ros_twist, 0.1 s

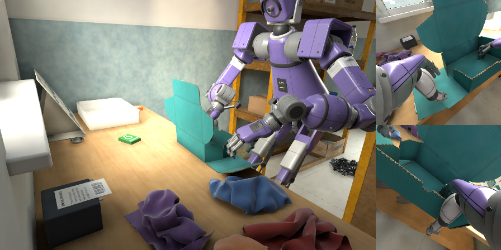R 447 -41 750, 3 0 -100, 100 5 3, 96, tips 15 -9 123, 21 108 122, 4 114 120, -13 108 121. L 479 193 802, -5 -38 -93, -97 25 -5, 53, tips 15 -13 124, 21 -81 125, 4 -81 125, -13 -82 122. Base. Camera 1041 740 1155, -50 -80 -33, -85 53 2

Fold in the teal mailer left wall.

right_twist: {linear: {x: 0.000, y: 0.000, z: 0.000}, angular: {x: 0.00, y: 0.00, z: 0.00}}
right_gripper: {position: 0.096}
right_thumb: {thumb_x: 0.000, thumb_y: 0.000, thumb_z: 0.000}
right_index: {index_x: 0.000, index_y: 0.000, index_z: 0.000}
right_middle: {middle_x: 0.000, middle_y: 0.000, middle_z: 0.000}
right_ring: {ring_x: 0.000, ring_y: 0.000, ring_z: 0.000}
left_twist: {linear: {x: -0.117, y: 0.068, z: -0.002}, angular: {x: 0.26, y: -0.24, z: -0.44}}
left_gripper: {position: 0.048}
left_thumb: {thumb_x: 0.000, thumb_y: -0.020, thumb_z: 0.000}
left_index: {index_x: 0.000, index_y: 0.000, index_z: 0.000}
left_middle: {middle_x: 0.000, middle_y: -0.010, middle_z: 0.000}
left_ring: {ring_x: 0.000, ring_y: 0.000, ring_z: 0.000}
cmd_vel: {linear: {x: 0.000, y: 0.000}, angular: {z: 0.00}}
